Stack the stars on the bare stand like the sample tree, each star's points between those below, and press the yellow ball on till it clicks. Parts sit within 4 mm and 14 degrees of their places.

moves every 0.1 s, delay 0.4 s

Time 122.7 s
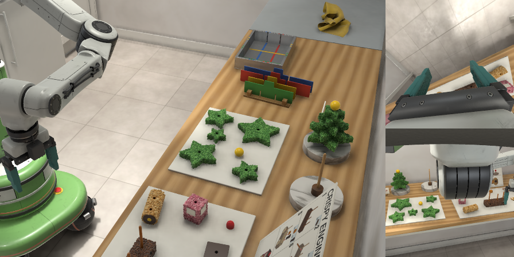C537 R403692464500600500566500575094e434638541

hold
B501500500
B503498502
B506496504
B510495505
R500500500 B513493506
B516491508
B519490510
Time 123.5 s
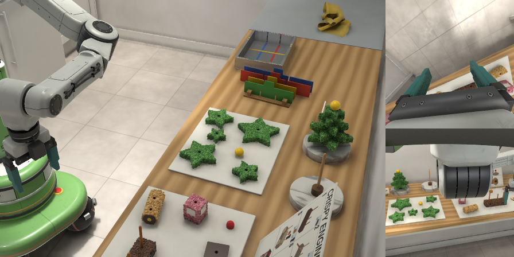C537 R404692464500600500565500576094e435638540

B522489511
B525487512
B527486514
B529485515
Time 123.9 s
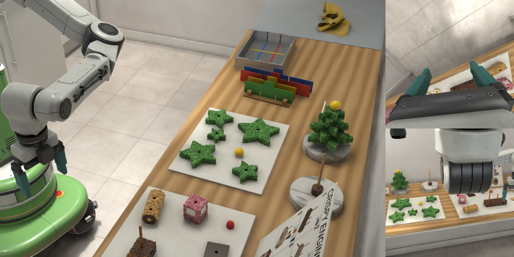C537 R410692459500600500564500577094e439638537

B531483516
B533482517
B534482517
B535482518
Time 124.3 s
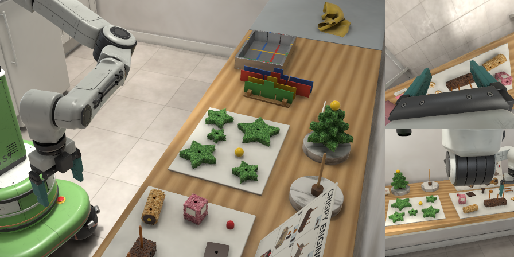C537 R422692452500600500560500580094e448638531

B536481519
B537480519
B538480519
B538481519
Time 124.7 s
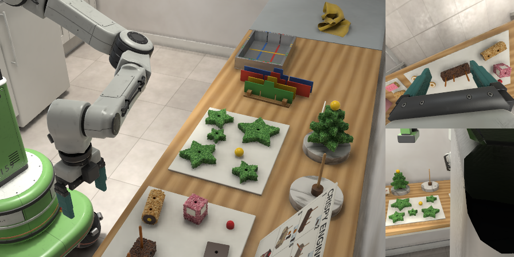C537 R438692443500600500556500583094e459638524

B538481519
B537481519
B536481518
B535481518
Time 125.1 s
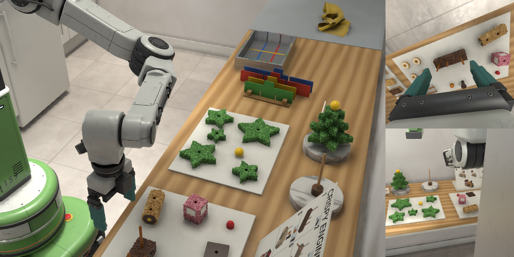C537 R457692434500600500551500586094e473638516

B534482517
B532483516
B530484515
B528486515
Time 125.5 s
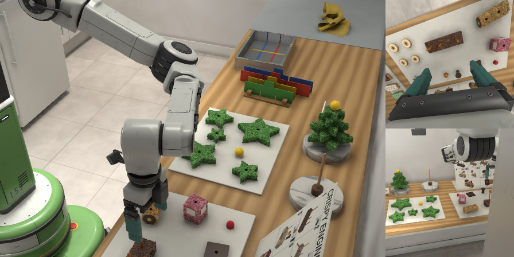C537 R476692427500600500546500589094e487638509

B526487513
B523488512
B520489511
B518490509
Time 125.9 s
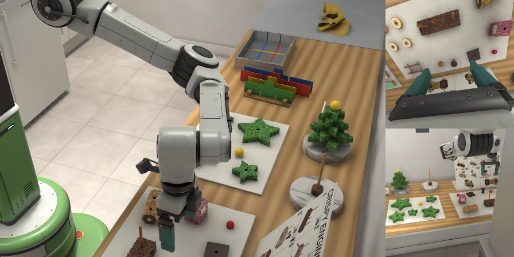C537 R493692421500600500542500591094e500638504

B515492507
B512494506
B508495505
B505497503
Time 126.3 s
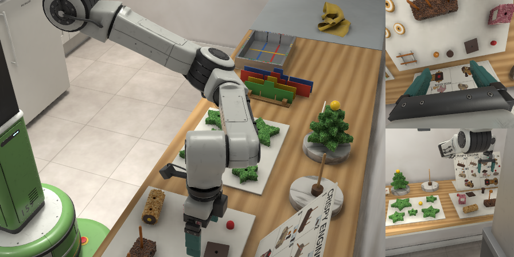C537 R505692418500600500538500592094e510638500

hold
hold
hold
hold
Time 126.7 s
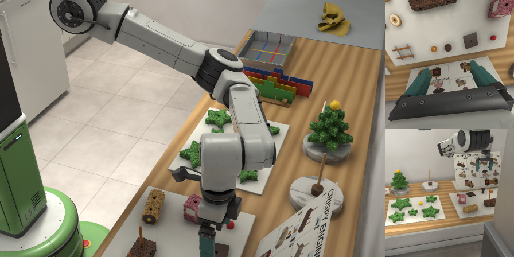C537 R510692416500600500537500593094e515638499

hold
R502499509500502499500
R506499521499505499500
R511499535499509498500
R513499545499512497500e506500548
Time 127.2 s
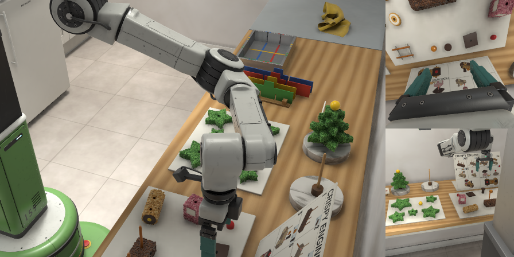C537 R511692416500600500537500593094e515638499

R514498552499514497500e505498556
R516498555498514497500e501498560
R516498555498514497500e496498561
R516498555498514498500e492496560
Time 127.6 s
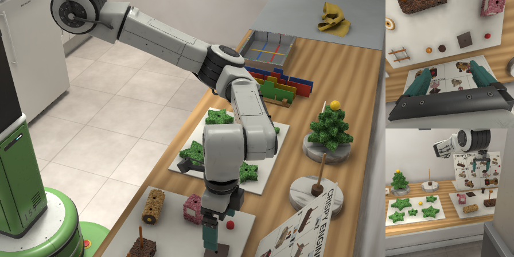C537 R513692424502600499543500590094e517639507

R516498555499515498500
R516498555499515498500
R515498555499514499500
R515498555499514499500e478493552
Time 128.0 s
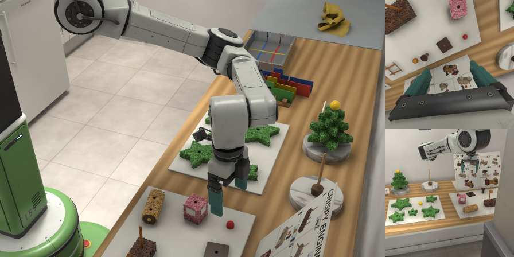C537 R520691447506600495561500579094e517638533

R515499555500514499500e476491549
R515499555500514500500e475490544
R515498555500514501500e474489540
R515498555500515500500
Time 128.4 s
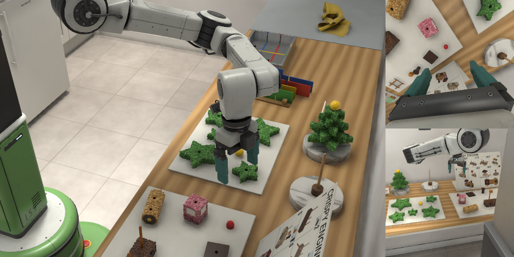C537 R527691471507599491577500564094e511637558

R515498555501515500500
R515498556501514500500
R515498556503514501500
R515499557505515501500e485484518
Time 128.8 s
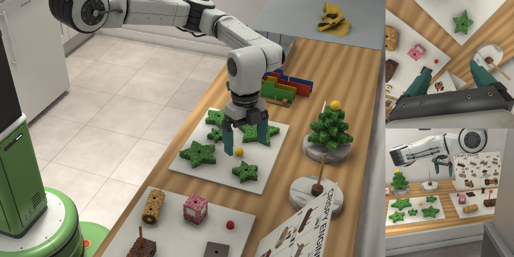C537 R534690494505599489588501547094e500632577

R515502557507515501500e488483515
R515505557508514501500e490485512
R514512555508514501500e492492508
R514521551509515500500e494497505
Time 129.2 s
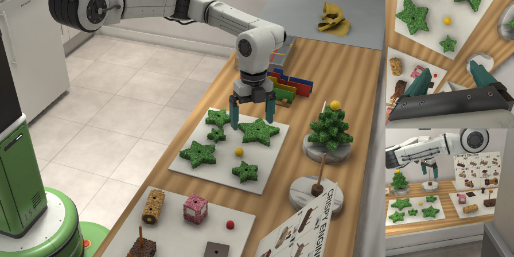C537 R541689518503599490596500527094e489629590

R512533544510515500500e497504501
R510542536510514499500e501509497
R507548524509513499500e502515494
R504547515508512499500e505517491
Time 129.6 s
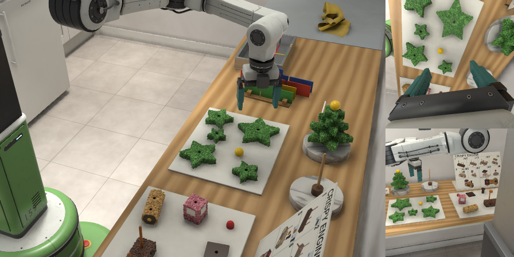C537 R547692542500600500600500506094e485623595

R502538506505508499500e505516491
R501525502
R500512500
hold
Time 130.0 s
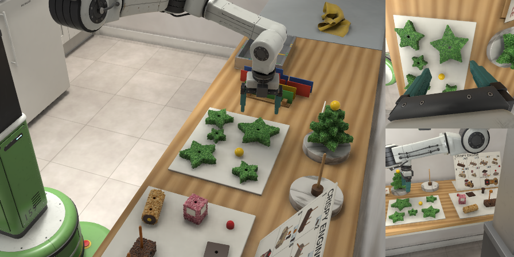C537 R552709558502599513599500485094e485627594

hold
hold
hold
R500508500
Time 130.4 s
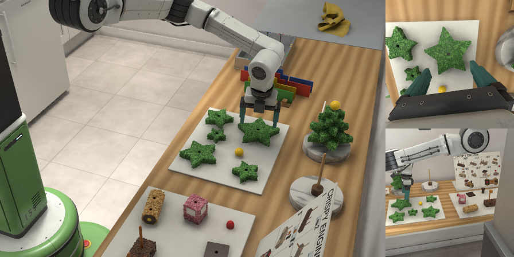C537 R553721560504598517597500478094e486632591

R500516501
R500523502
R501524503
R501521503
R501516503
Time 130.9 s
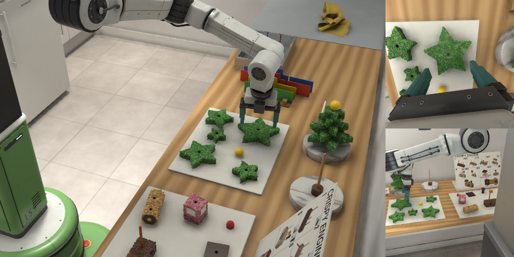C537 R553722560504598517598500478094e486633591

R500513503
R500511502
R500506501
hold
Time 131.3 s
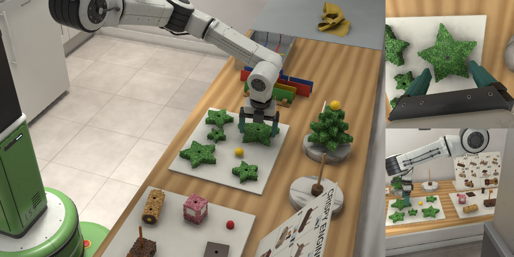C537 R553732561504598517598500478094e486639588

hold
R500500500499500500496
hold
hold
